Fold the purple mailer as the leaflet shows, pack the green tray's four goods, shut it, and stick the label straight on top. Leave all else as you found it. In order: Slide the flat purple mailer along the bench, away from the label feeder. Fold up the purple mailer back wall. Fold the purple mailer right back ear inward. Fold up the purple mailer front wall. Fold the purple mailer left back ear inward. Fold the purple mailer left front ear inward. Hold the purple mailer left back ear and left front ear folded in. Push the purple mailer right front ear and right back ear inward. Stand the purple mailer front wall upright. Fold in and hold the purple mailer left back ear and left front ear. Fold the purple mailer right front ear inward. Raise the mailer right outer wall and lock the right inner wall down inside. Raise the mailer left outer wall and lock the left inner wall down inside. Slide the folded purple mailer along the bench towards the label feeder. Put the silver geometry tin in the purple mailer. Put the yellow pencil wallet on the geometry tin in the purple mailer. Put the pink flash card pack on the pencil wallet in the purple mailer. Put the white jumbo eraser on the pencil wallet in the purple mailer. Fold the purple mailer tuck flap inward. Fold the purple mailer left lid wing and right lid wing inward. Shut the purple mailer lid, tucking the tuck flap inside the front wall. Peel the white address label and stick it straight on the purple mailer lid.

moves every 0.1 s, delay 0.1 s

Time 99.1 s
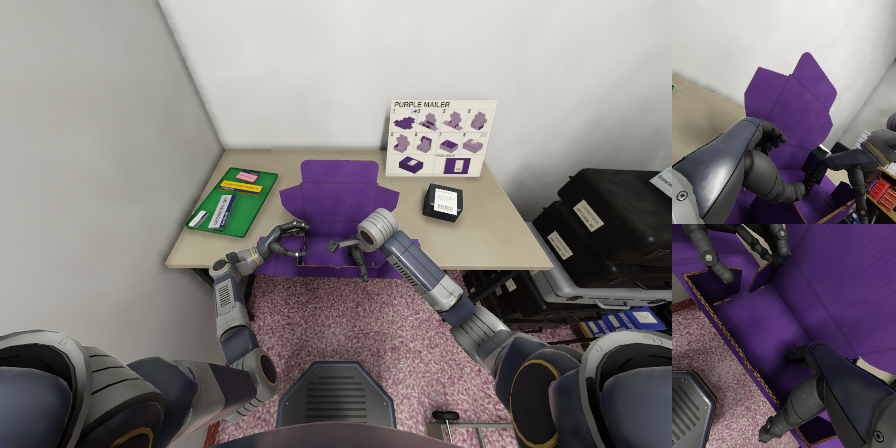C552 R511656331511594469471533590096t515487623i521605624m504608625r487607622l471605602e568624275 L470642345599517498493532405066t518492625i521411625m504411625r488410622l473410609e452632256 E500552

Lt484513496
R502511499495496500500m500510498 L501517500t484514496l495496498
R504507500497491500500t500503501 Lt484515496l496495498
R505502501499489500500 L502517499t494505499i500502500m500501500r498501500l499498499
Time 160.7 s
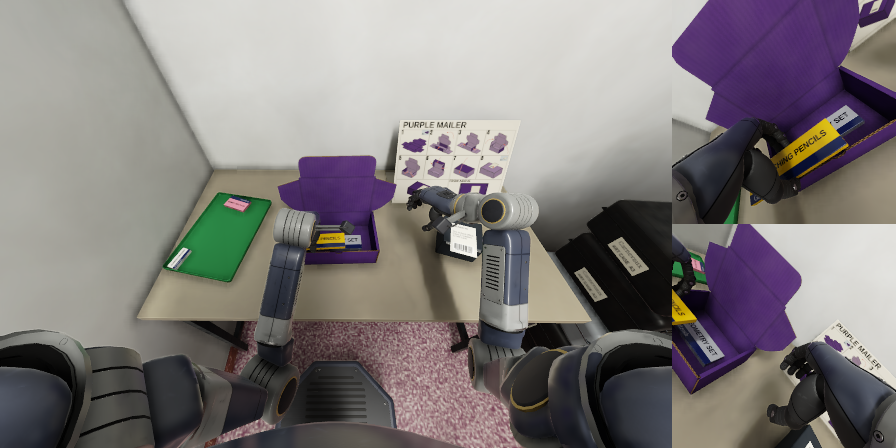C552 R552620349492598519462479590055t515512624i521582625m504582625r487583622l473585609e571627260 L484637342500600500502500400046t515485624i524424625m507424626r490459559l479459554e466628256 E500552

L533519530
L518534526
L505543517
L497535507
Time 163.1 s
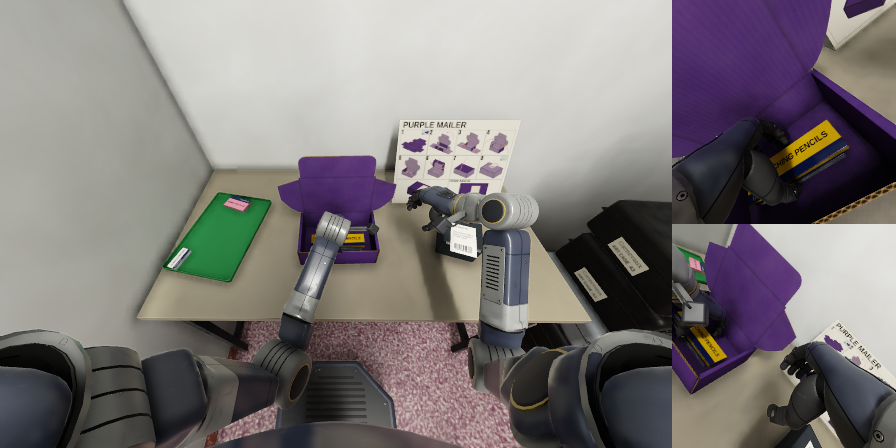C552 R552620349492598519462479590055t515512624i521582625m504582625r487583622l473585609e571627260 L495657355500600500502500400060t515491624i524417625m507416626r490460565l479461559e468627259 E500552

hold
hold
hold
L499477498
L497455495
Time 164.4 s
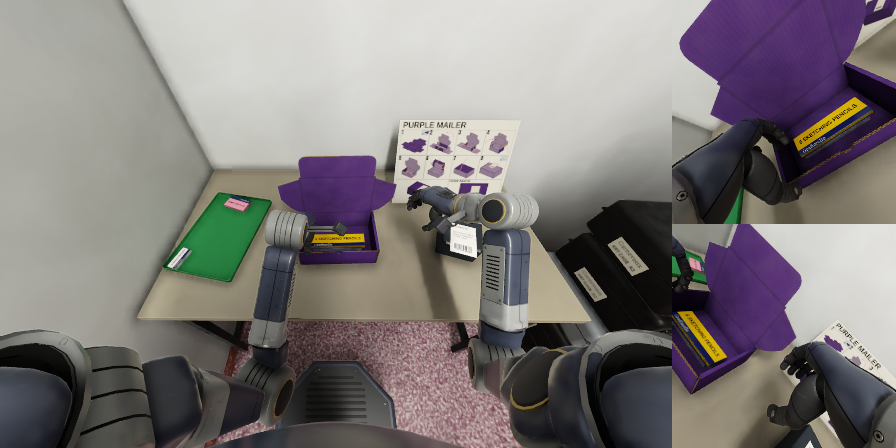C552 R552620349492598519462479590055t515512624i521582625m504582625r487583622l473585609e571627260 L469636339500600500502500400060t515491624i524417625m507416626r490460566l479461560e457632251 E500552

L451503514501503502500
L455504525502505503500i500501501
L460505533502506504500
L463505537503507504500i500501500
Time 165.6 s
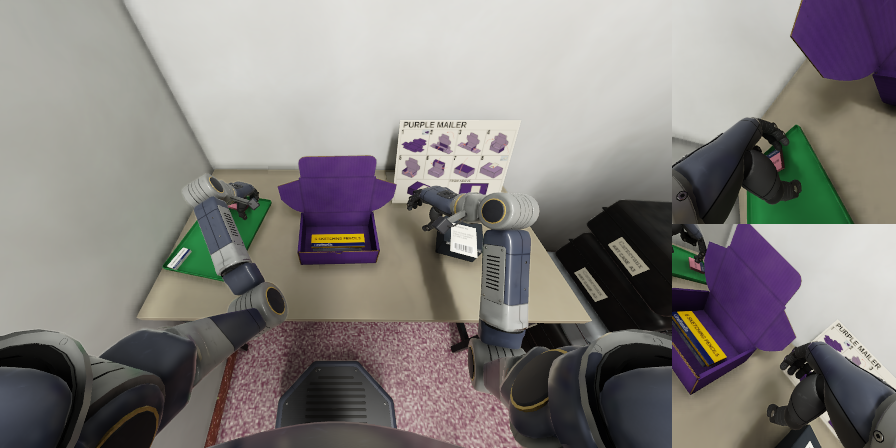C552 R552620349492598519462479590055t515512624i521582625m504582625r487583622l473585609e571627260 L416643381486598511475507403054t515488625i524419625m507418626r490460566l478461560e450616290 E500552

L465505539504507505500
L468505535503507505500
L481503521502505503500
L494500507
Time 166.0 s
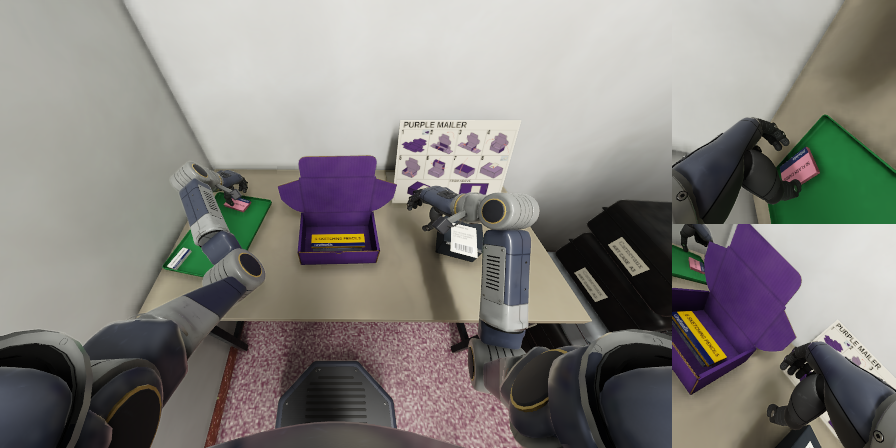C552 R552620348492598519462479590055t515512624i521582625m504582625r487583622l473585609e571627259 L401645396481597516465509407053t515487625i524419625m507419626r490460567l478461560e438606300 E500552

hold
hold
hold
L501500499
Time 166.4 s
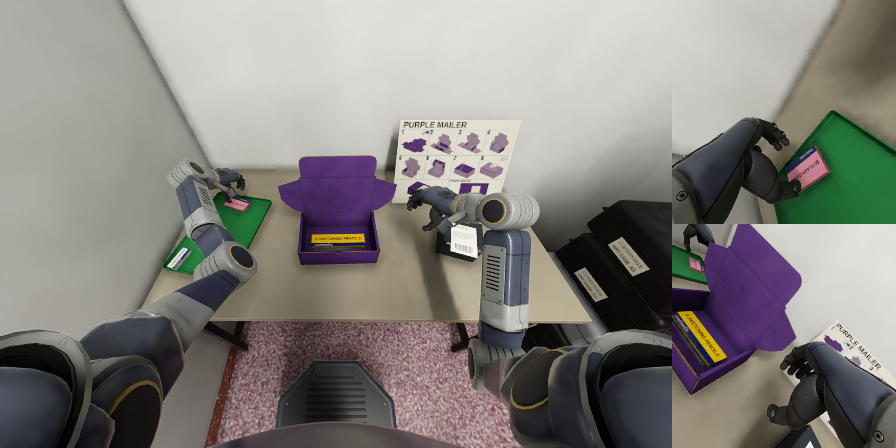C552 R552620348492598519462479590055t515512624i521582625m504582625r487583622l473585609e571627260 L401645397481597517464510407053t515487625i524420625m507419626r490460567l478461560e438606300 E500552

L502501499
hold
L502500499
L501499499
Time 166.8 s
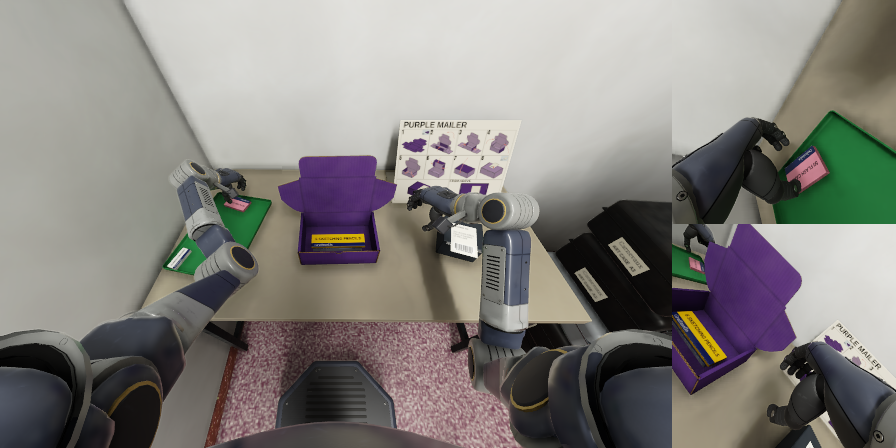C552 R552620348492598519462479590055t515512624i521582625m504582625r487583622l473585609e571627260 L402645397481597517464510407053t515487625i524420625m507419626r490460567l478461560e439606300 E500552

hold
hold
L500509499498500501500t500504500i500496500m500496500
L501519499495500502500
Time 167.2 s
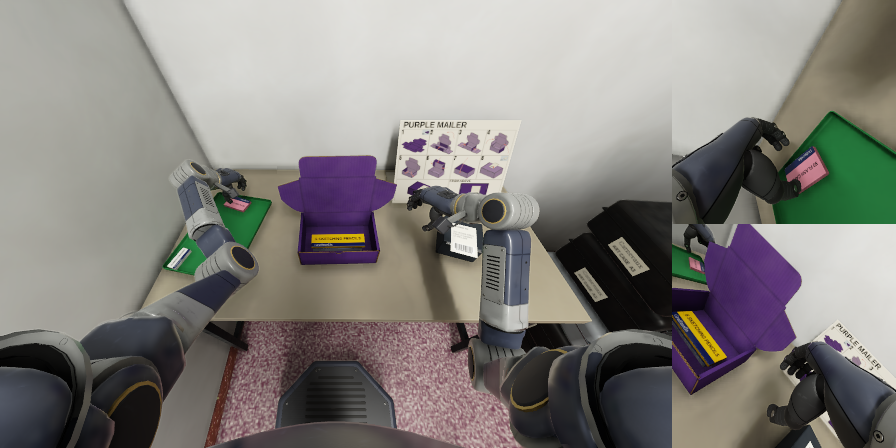C552 R552620349492598519462479590055t515512624i521582625m504582625r487583622l473585609e571627260 L402647397480597516464508407054t515488625i524419625m507418626r490460567l478461560e438606300 E500552

L501524499494499502500
L500522500495499502500
L499516500497500502500
L500510499
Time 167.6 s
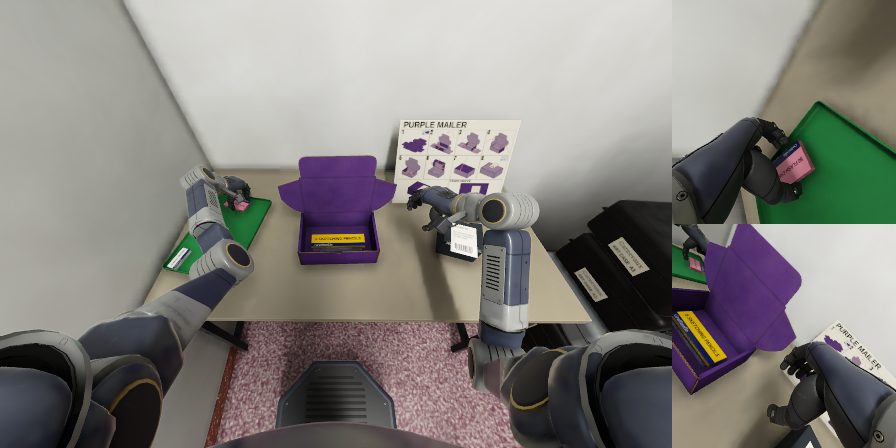C552 R552620348492598519462479590055t515512624i521582625m504582625r487583622l473585609e571627259 L402657397478597509464500407060t515491625i524416625m507415626r490460567l478461560e436604301 E500552

L500505497
L500502496
L499500496
L499500496
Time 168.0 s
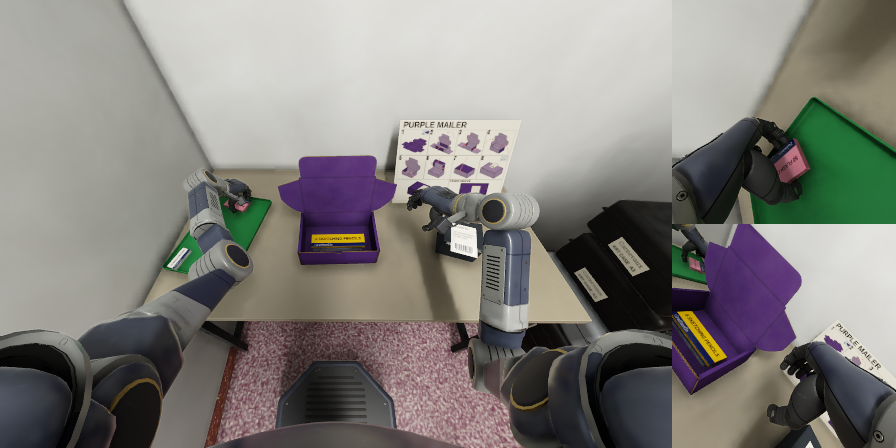C552 R552620348492598519462479590055t515512624i521582625m504582625r487583622l473585609e571627260 L402658397477597509464500407061t515491625i524415625m507415626r490460567l478461560e436605300 E500552

L499500496
L499501496
L500503498
L500504499
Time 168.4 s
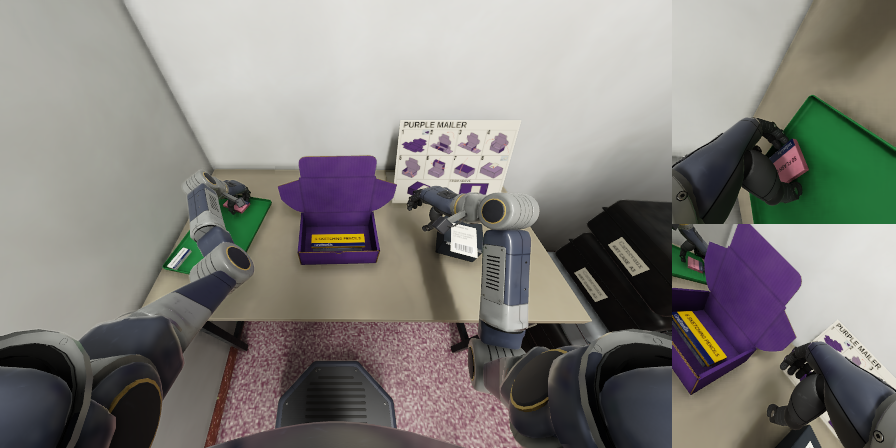C552 R552620349492598519462479590055t515512624i521582625m504582625r487583622l473585609e571627260 L401659396477597509464500407061t515491625i524415625m507415626r490460567l478461560e436606300 E500552

L500503499
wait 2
Lt500495500i500504500m500504500
Li500505500m500505500
Lt500495500i500505500m500505500
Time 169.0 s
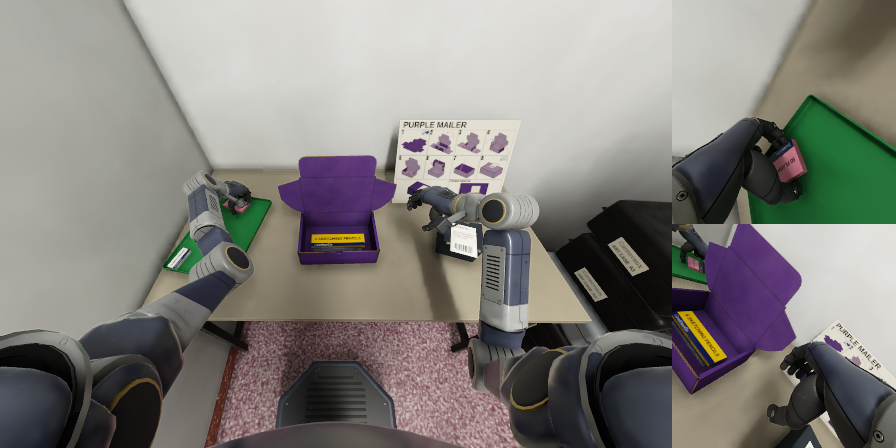C552 R552620349492598519462479590055t515512624i521582625m504582625r487583622l473585609e571627260 L401659396477597509464501407057t515489625i524416625m507417626r490460567l478461560e436606300 E500552

Lt500496500i500505500m500506500
Lt500501500i500505500m500500499
Li500505500
Li500505500
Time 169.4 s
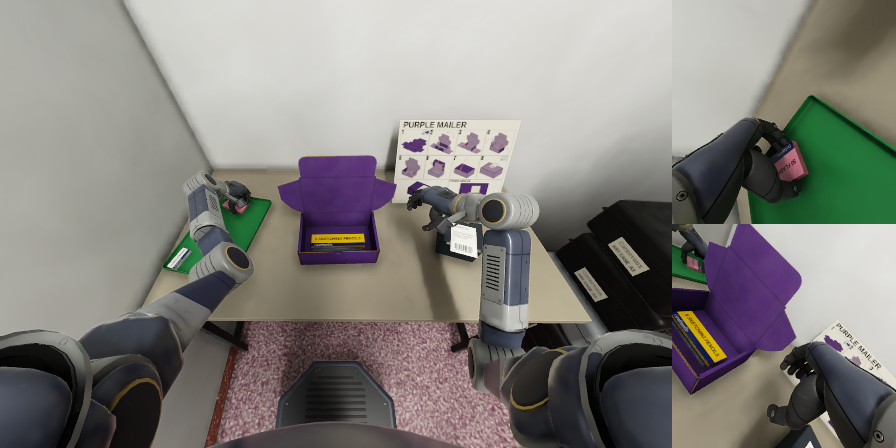C552 R552620349492598519462479590055t515512624i521582625m504582625r487583622l473585609e571627260 L401659396477597509464501407053t515488625i524420625m507419625r490460567l478461560e436606300 E500552

Li500505500
Lt500499500i500501500
Lt500493500i500502500m500502500r500500498l501500498
Lt500491499i500503500m500503500r500500497
Li500504500m500503500r500500497l501500497
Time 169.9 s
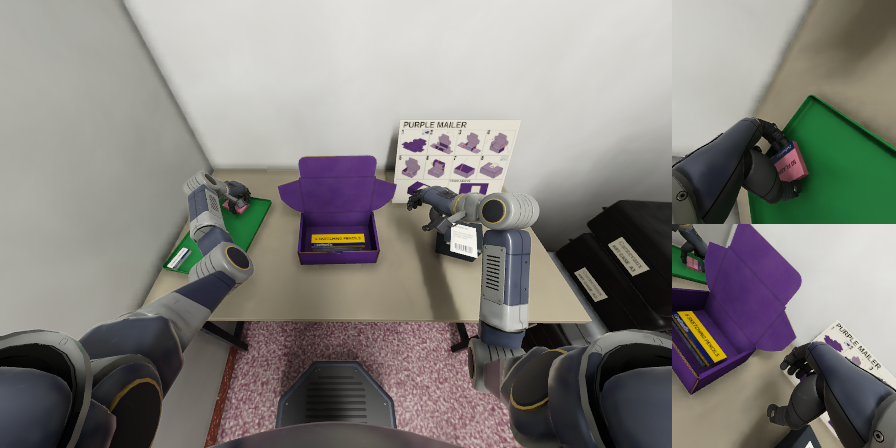C552 R552620349492598519462479590055t515512624i521582625m504582625r487583622l473585609e571627260 L401659396477597509464501407051t515486625i524421625m507419625r490460565l479461559e436606300 E500552

Lm500504499r500500497
Lr500500497l501500497
Lm500504500r500500497
L500501498t501493500r500500497l500500498
L500496498
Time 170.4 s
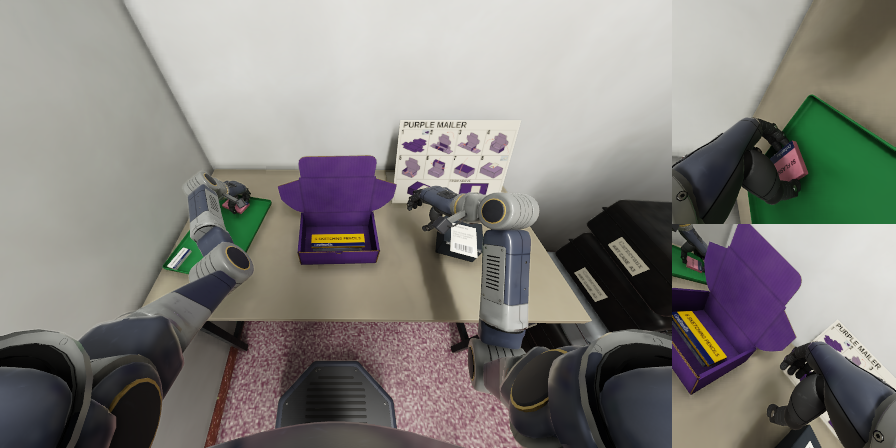C552 R552620349492598519462479590055t515512624i521582625m504582625r487583622l473585609e571627260 L401659396477597509464501407051t515486624i524421626m507420625r490460561l479461555e436606300 E500552

L501488498i499505499r500499498l500499498
L503470495500499500500e510498503
L507457490500498500500
L517464477500496500500i500504500r500499499l500499499
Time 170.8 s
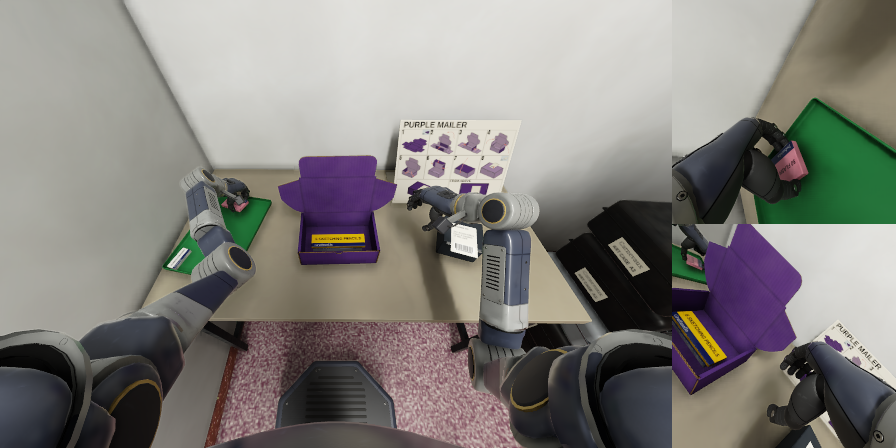C552 R552620348492598519462479590055t515512624i521582625m504582625r487583622l473585609e572627259 L402651394477597509465500406051t515487625i523422625m507420625r490459559l479460553e440606300 E500552

L527479464500493500500
L531489457499492500500
L532492456499492500500
L532493457499492500500
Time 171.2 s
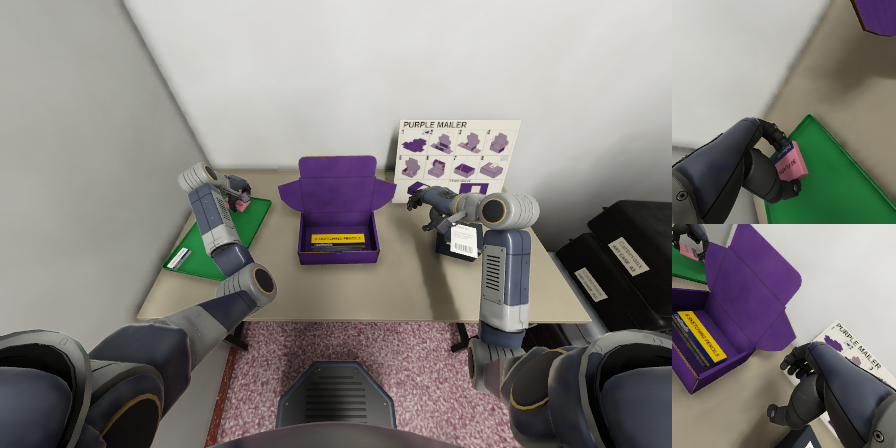C552 R552620348492598519462479590055t515512624i521582625m504582625r487583622l473585609e571627260 L413642380476597507474500403051t515487625i524421625m507420625r490459558l478459552e452618286 E500552

L532493457500491500500
L532493456500491500500e514518461
L532493456499492500500
L532493457499492500500
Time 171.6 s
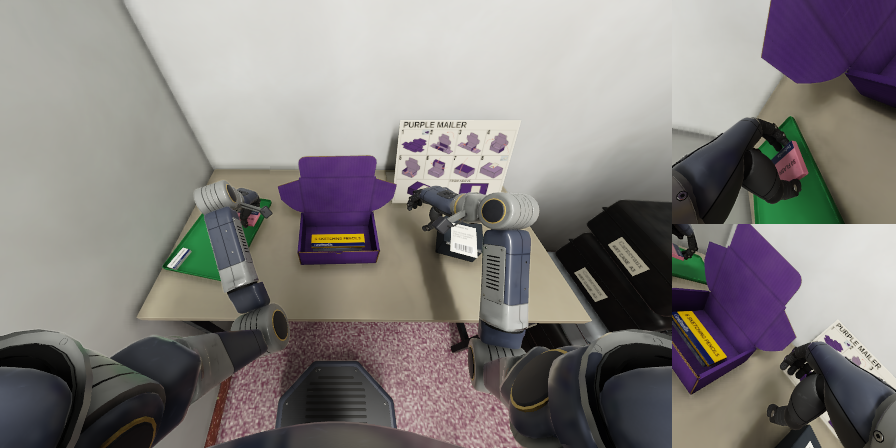C552 R552620349492598519462479590055t515512624i521582625m504582625r487583622l473585609e571627260 L427639361475597504487501401051t515487625i524421625m507420625r490459558l478459552e457627269 E500552

L532494457499492499500
L534494459499492499500
L538494463499493500500
L544496474499495500500
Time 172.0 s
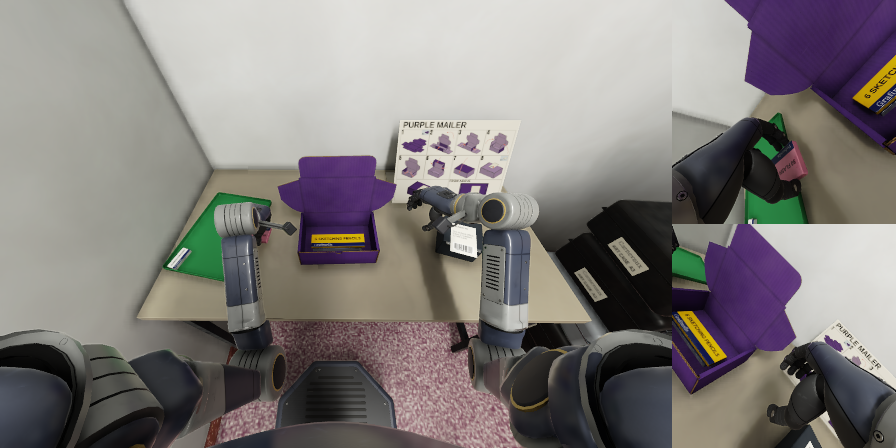C552 R552620349492598519462479590055t515512624i521582625m504582625r487583622l473585609e571627260 L442636344476597501498501400051t515487625i524421625m507420625r490459558l478459552e455632254 E500552

L550498487499497500500
L553500496
L554501500
L554500501e521494507
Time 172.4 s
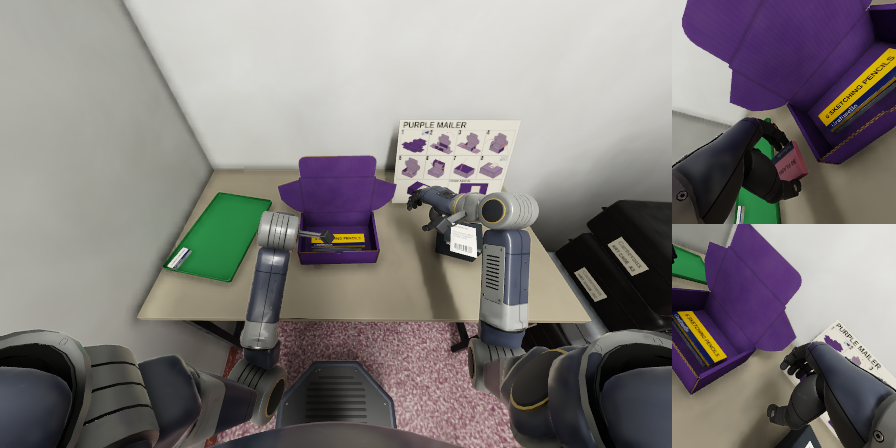C552 R552620349492598519462479590055t515512624i521582625m504582625r487583622l473585609e571627260 L464636339475597499502500400051t515487625i524421625m507420625r490459558l478459552e459631253 E500552

L553500501e524492507
L553500501
L553500502
L552501506
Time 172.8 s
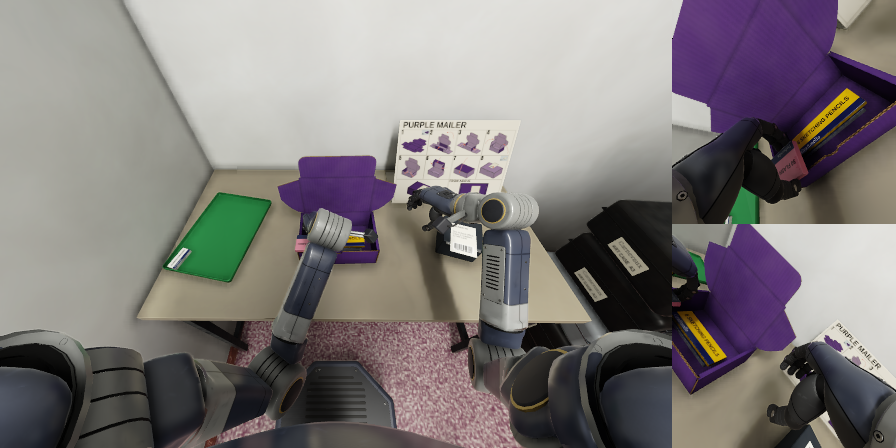C552 R552620349492598519462479590055t515512624i521582625m504582625r487583622l473585609e571627260 L487636340475597499502499400051t515487625i524421625m507420625r490459558l478459552e469627257 E500552

L549502513
L543506523
L536513529501500499500
L522528527
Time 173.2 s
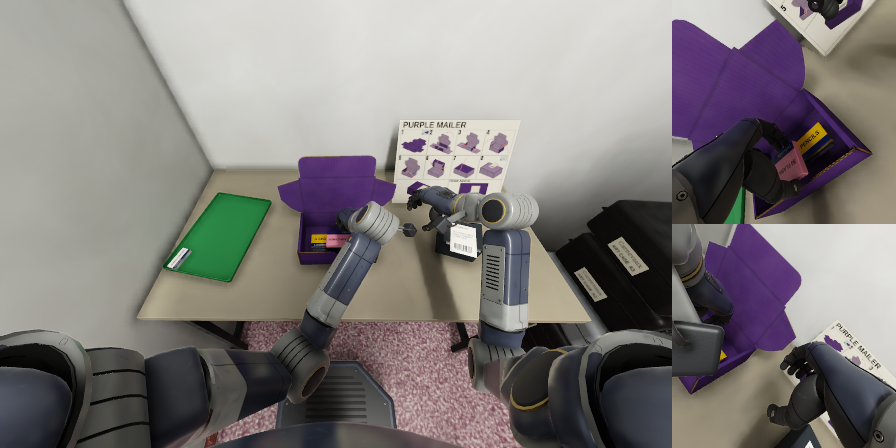C552 R552620349492598519462479590055t515512624i521582625m504582625r487583622l473585609e571627260 L508639347475597499502499400051t515487625i524421625m507420625r490459558l478459552e479619265 E500552

L509538521
L501532512
L499519503
L498509499
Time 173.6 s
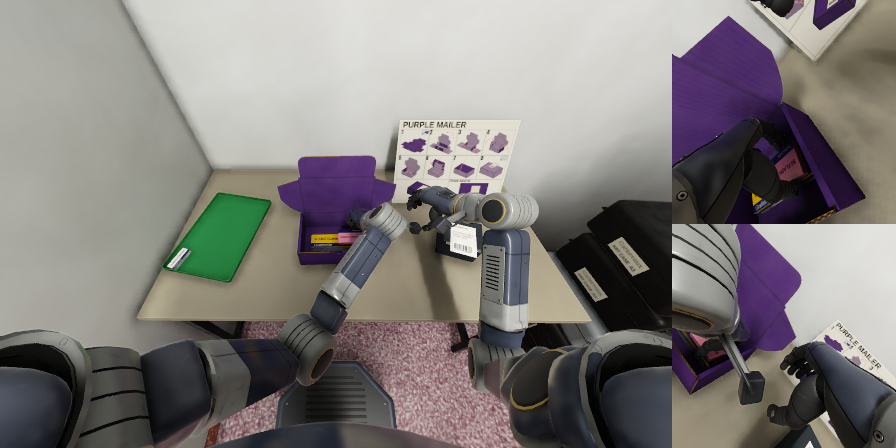C552 R551620349492598519462479590055t515512624i521582625m504582625r487583622l473585609e571627260 L513652355476597499502500400051t515487625i524421625m507420625r490459558l478459552e479618267 E500552

L498504499t499494499i500503499m500503499r500499499
L498502499t500498500i500501500m500501500r500499500
Lt500501500i500499500m500499500r500501500
Lt500502500i500497500m500497500r500501500
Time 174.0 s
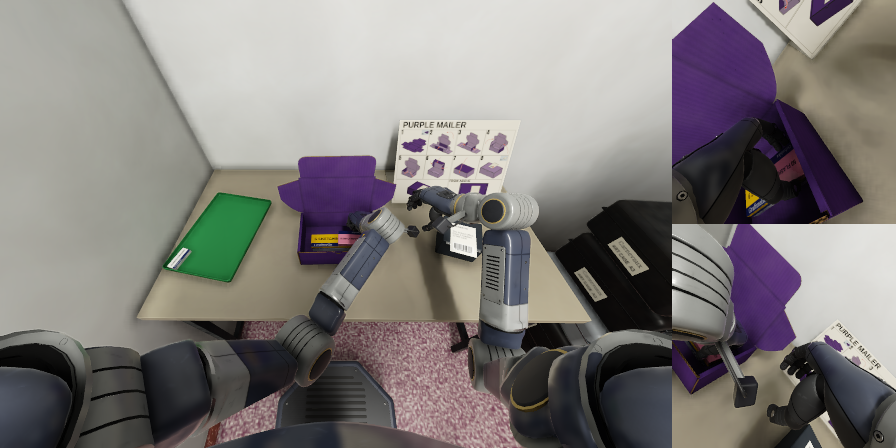C552 R552620349492598519462479590055t515512624i521582625m504582625r487583622l473585609e571627260 L512654355476597500502500400053t515488625i524421625m507420625r491458558l478459552e479619267 E500552

Lt500503500i500496500m500496500
Lt500504500i500496500m500495500
Li500495500r500500502l500501503
Li500497500r499499504
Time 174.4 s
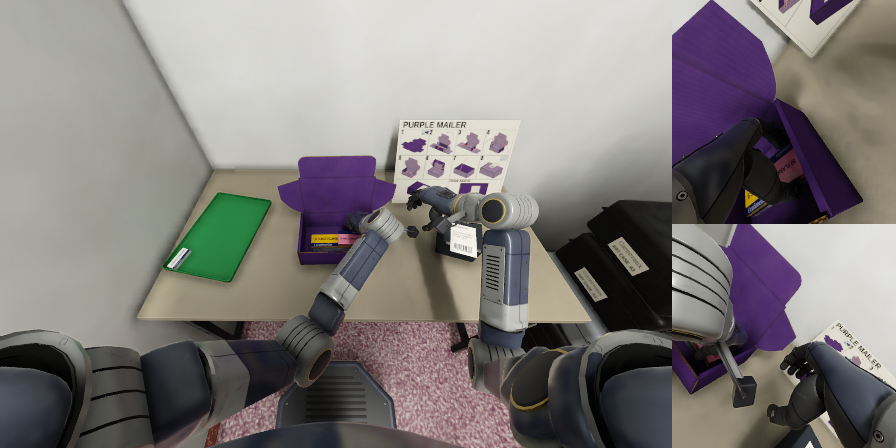C552 R552620349492598519462479590055t515512624i521582625m504582625r487583622l473585609e571627260 L512654355476597500502500400061t515492625i524416625m507415625r491459558l478459553e478619267 E500552

Lr500501506
Ll500500502
Lr500501503
Lr500500502l500500502
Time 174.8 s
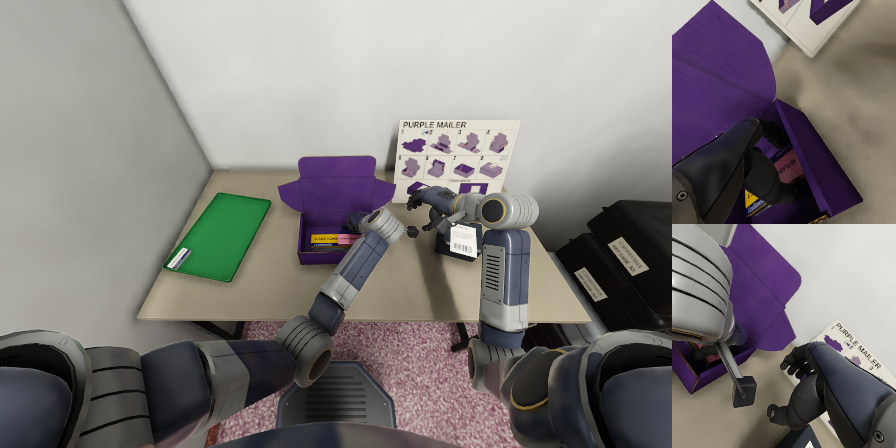C552 R552620349492598519462479590055t515512624i521582625m504582625r487583622l473585609e571627260 L512654355476597500502500400063t515492625i524414625m507414625r490460565l478460557e478619267 E500552

Lr500500502
Ll500500502
hold
L498499499l501501502
L497498499
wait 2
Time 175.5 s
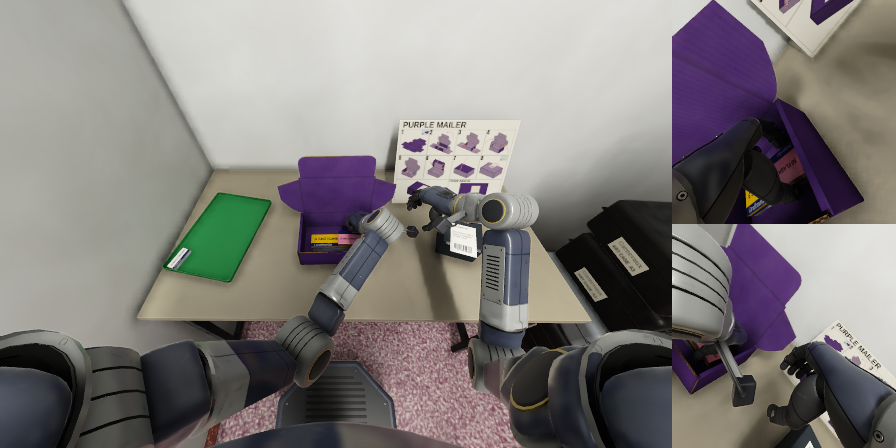C552 R552620349492598519462479590055t515512624i521582625m504582625r487583622l473585609e571627260 L512653355476597500502500400063t515492625i524414625m507414625r490460566l479461559e478619267 E500552

hold
L499477496
L495457492e509495499
L482458485
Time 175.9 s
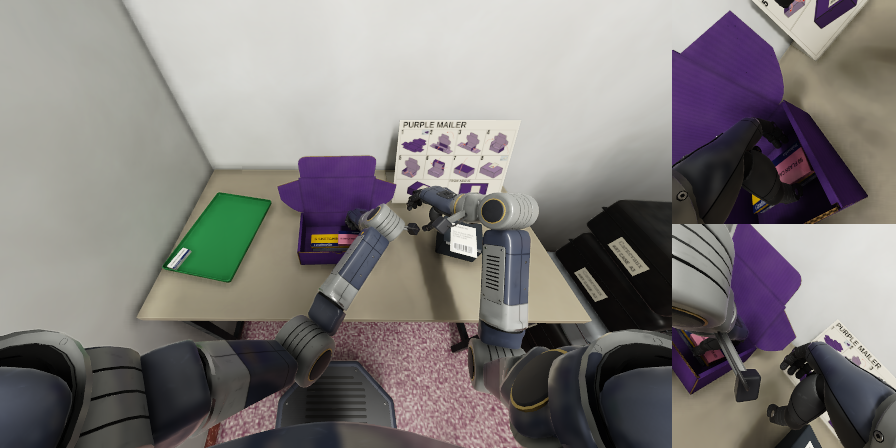C552 R552620349492598519462479590055t515512624i521582625m504582625r487583622l473585609e571627260 L511644354476597500502500400063t515492625i524414625m507414625r490460566l479461560e480618266 E500552

L467472479
L456486477
L450494478
L448498480
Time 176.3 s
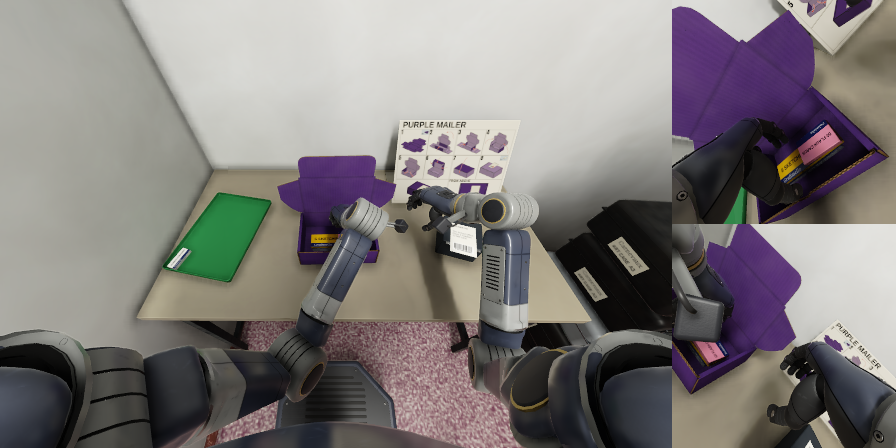C552 R552620349492598519462479590055t515512624i521582625m504582625r487583622l473585609e571627260 L494637345476597500502501400063t515492625i524414625m507414625r490460566l479461560e472625260 E500552

L448498482
L448498485
L447499489t500499500i500501500m500501500
L446501494500499500500i499500500m499500500
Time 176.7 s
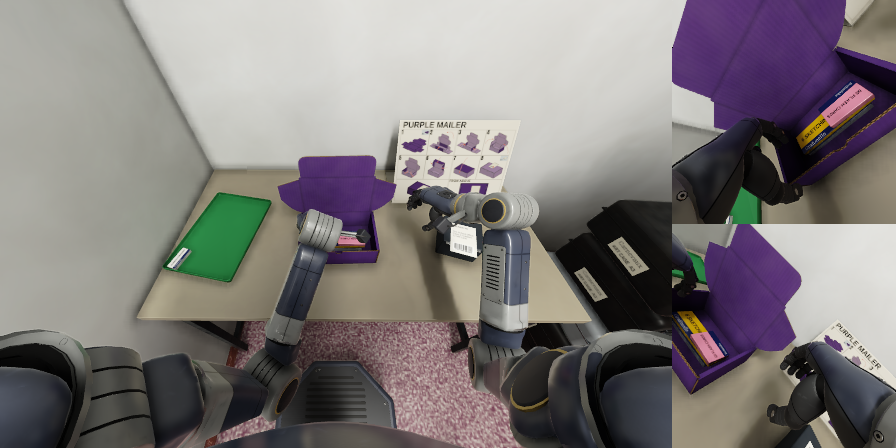C552 R552620349492598519462479590055t515512624i521582625m504582625r487583622l473585609e571627260 L472636339476597500502500400063t515492625i524414625m507414625r490460566l479461560e460631254 E500552

L445502498500497500500t500501500i500501500
L446502500501492500500t500496500i500503500m500503500r500500499l500500499
L448503501503487499500t500497500r499500500l500500501
L452504501504484499500t500497500m500502500l500499500
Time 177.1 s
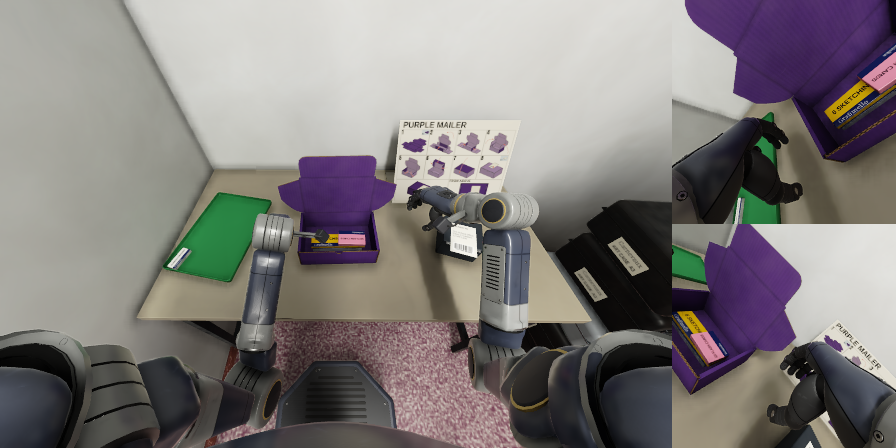C552 R552620349492598519462479590055t515512624i521582625m504582625r487583622l473585609e571627260 L448637338477597499513502401058t515490625i524417625m506417625r490460566l479461559e453632251 E500552

L455504501505483499500t500495500i500503500m500503500r500499498l500500498
L456504502505482499500t500499500i500501500m500501500r501500500l501500500
L456504502504482499500t500495500i500503500m500503500r500500499l500500499e503500502
L456504501504482499500t500498500i500503500m500503500r500500501l500500501
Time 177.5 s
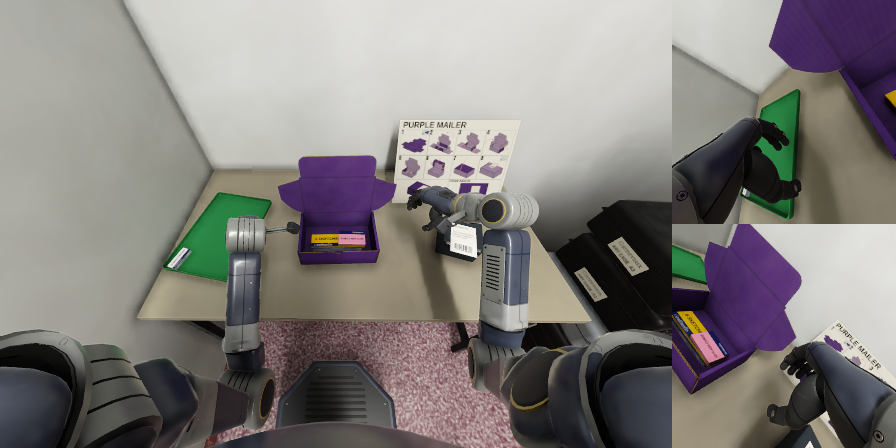C552 R552620349492598519462479590055t515512624i521582625m504582625r487583622l473585609e571627260 L429639340479598500539508408053t515486625i524419625m506419625r490460565l479461559e452633250 E500552

L457504501504482499500t500497500i500502500m500502500
L456504502505482499500t500498500i500503500m500503500r500500501
L457504502505482499500t500497500i500502500
L456504501505482499500t500493499i500504500m500504499r500500497l500500498
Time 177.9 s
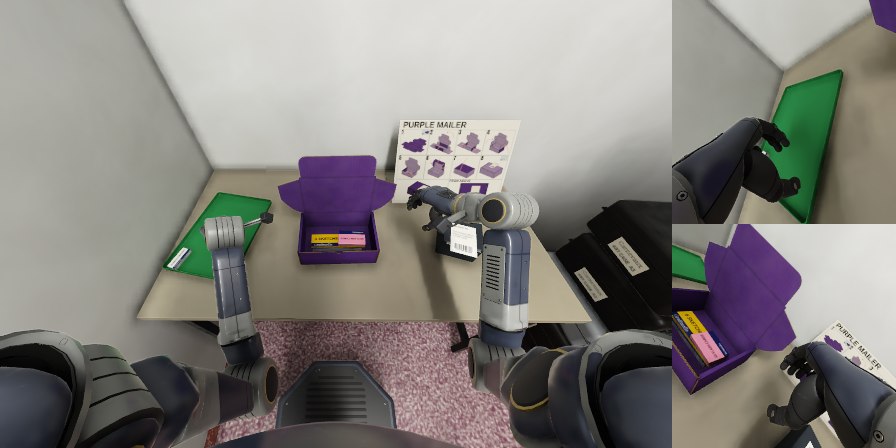C552 R552620349492598519462479590055t515512624i521582625m504582625r487583622l473585609e571627260 L410641341481598501562512423046t516483625i524423625m506422625r490460566l479461559e453632254 E500552

L456504501505482499500t499500500i500501500m500502500r500500501l501500500
L457504501504482499500t500496500i500503500m500503500r499500500
L457504501504482499500t500498500i500503500r500500502l500500501
L457504502505482499500t500499500i500501500m500501500
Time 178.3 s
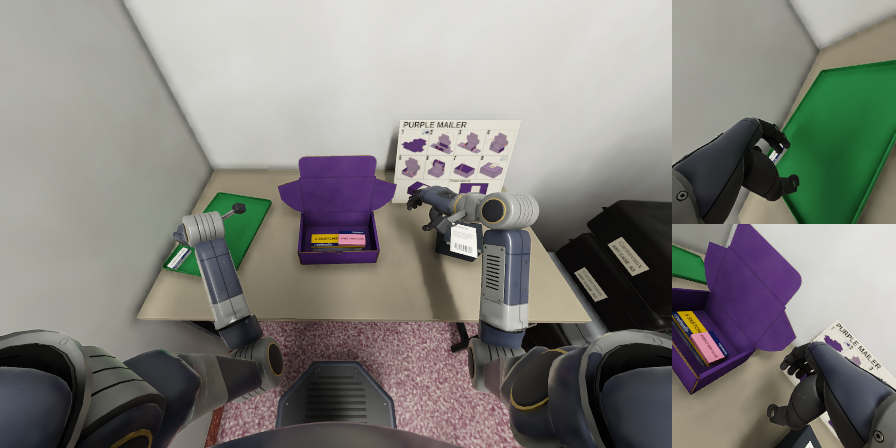C552 R552620349492598519462479590055t515512624i521582625m504582625r487583622l473585609e571627260 L391643342483599502581515444038t515479624i524426625m506426625r490460566l479461559e455630263 E500552

L456504502505482499500t500495499i500503499m500503499r500500499l500500499e502489529
L456504501505483499500t500497500i500505500m500505500r499500500l501500500
L460504501504484499500i500504500r499500500l500500501
L475502500503489500500t500499500i500499500m500500501r500500501l500500501
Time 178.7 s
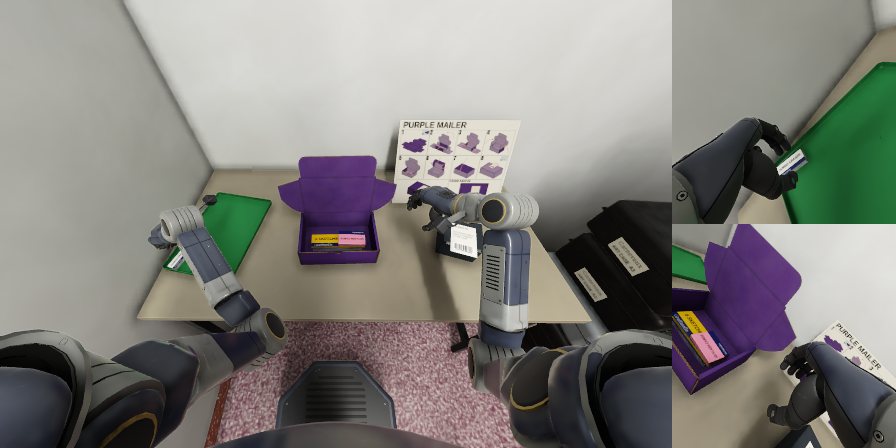C552 R552620349492598519462479590055t515512624i521582625m504582625r487583622l473585609e571627260 L372645343485599504593515468030t516476624i524431625m506430625r489460566l479461559e454625276 E500552

Lt500493499i500502500m500502500r501500498l500500498
Lt500499500i500501500m500501500r501500500l501500500
Lt500496499i500504500m500503499r500500498l501500499
Lt499503501i500500501m501500500r500500501l500500501
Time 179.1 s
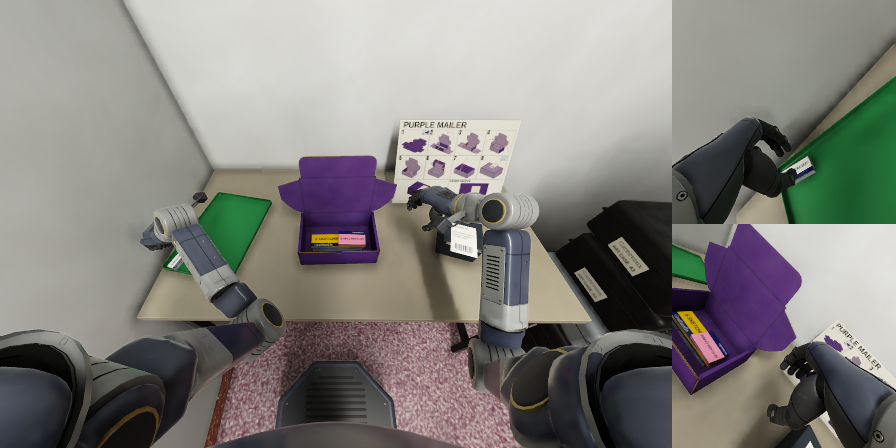C552 R552620349492598519462479590055t515512624i521582625m504582625r487583622l473585609e571627260 L370645343484599505594516471025t516472624i524432625m506432625r490460565l479461559e453624277 E500552

Li500499500m500499500
Li500499500
L501500499
hold
hold
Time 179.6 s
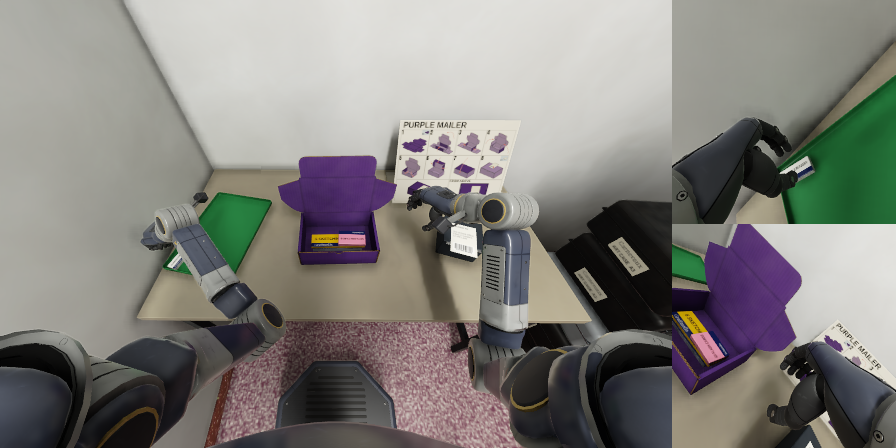C552 R552620349492598519462479590055t515512624i521582625m504582625r487583622l473585609e571627260 L371646343484599505594517471029t515475625i524431625m506431625r490460566l478461559e453624276 E500552

hold
L496509496498501495500t500505500i500496500m500496500
L492519493497501491500
L491522492497501490500
L492521493497501491500
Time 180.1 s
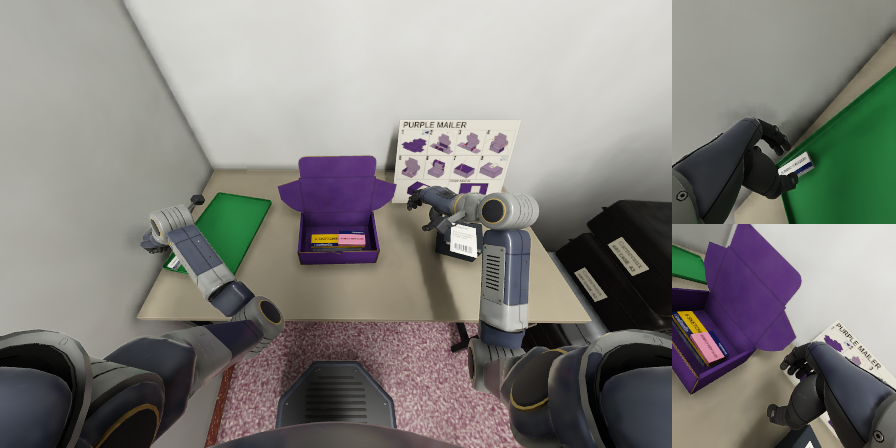C552 R552620349492598519462479590055t515512624i521582625m504582625r487583622l473585609e571627260 L369651341493600502595508470036t515479625i524428625m506427625r490460566l478461559e451623279 E500552

L495517495499501494500
L498511497
L501505498500500500500
L502501498
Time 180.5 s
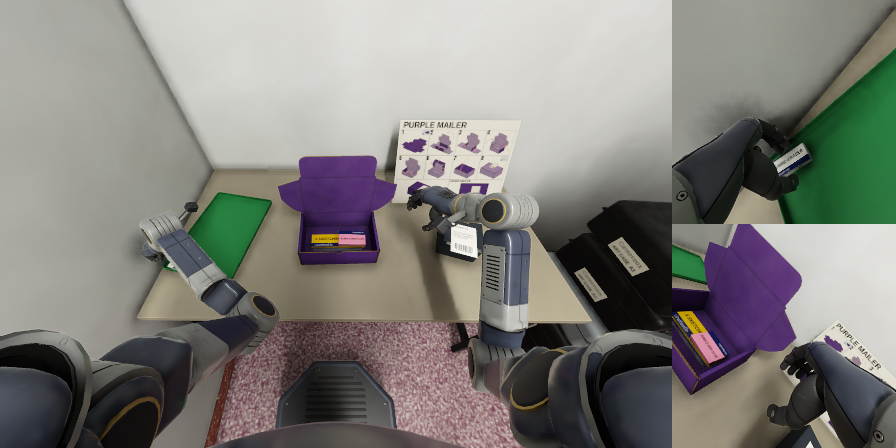C552 R552620349492598519462479590055t515512624i521582625m504582625r487583622l473585609e571627260 L368658339500600500595500469037t515480625i524427625m506427625r490460566l478461559e450623279 E500552

L504500498
L505500498
L505501498
L504502497
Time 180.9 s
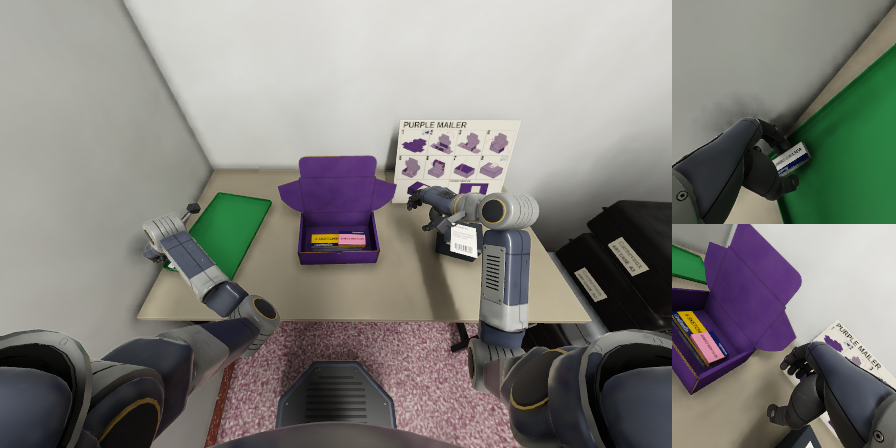C552 R552620349492598519462479590055t515512624i521582625m504582625r487583622l473585609e571627260 L369658339500600500595500469038t515480625i524427625m506427625r490460566l478461559e450624278 E500552

L502504498
L501507499
hold
hold
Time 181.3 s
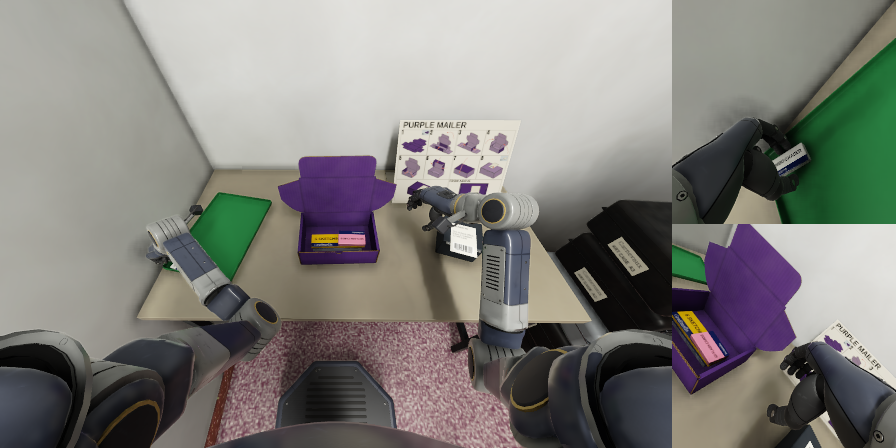C552 R552620349492598519462479590055t515512624i521582625m504582625r487583622l473585609e571627260 L370660339500600500595500469038t515480625i524427625m506427625r490460566l478461559e451625277 E500552

hold
Lt500493500i500504500m500504500
Li500505500
Lt500493500i500505500m500505500
L499500499t500494500i500505500m500504500
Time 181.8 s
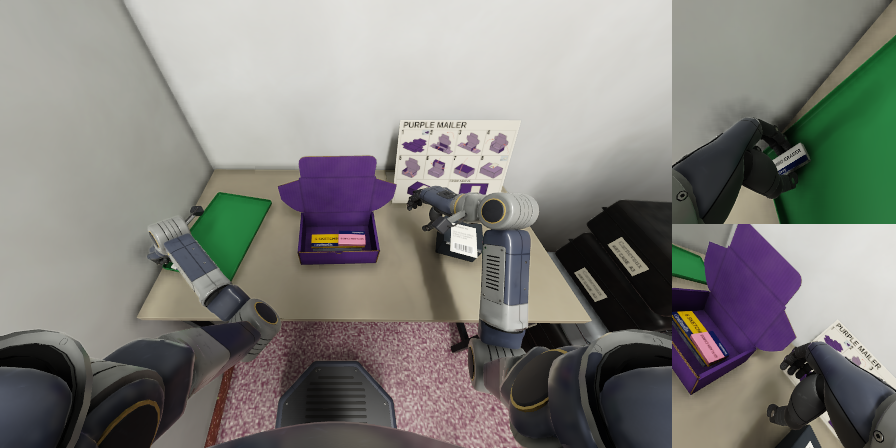C552 R552620349492598519462479590055t515512624i521582625m504582625r487583622l473585609e571627260 L370660339500600500595500469029t515475625i524431626m506430625r490460566l478461559e451625277 E500552

Lt500498499i500501500m501500500
Lt501493498i500503499m500501499r500500499l500500499
Lt501491498i499504499m500502499r500500497l501500497
Lm499503499
